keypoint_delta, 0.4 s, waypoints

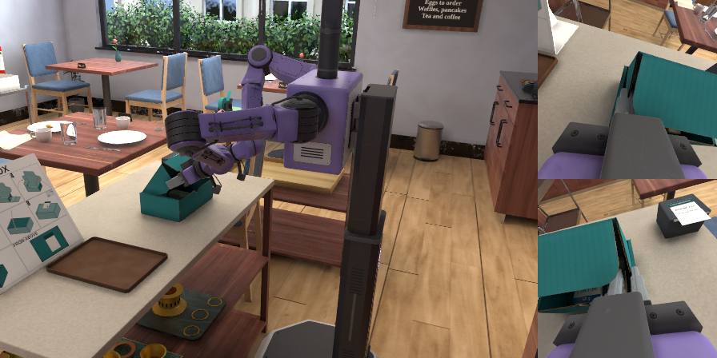R -216 598 1641, -79 53 32, 39 1 92, 16. L -304 592 1461, -80 53 29, 31 -5 95, 2. Base. Camera 722, 1 36 93, 100 -3 0

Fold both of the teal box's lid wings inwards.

R517490523513518499509517491 L499500501499501495502501504 B500500500
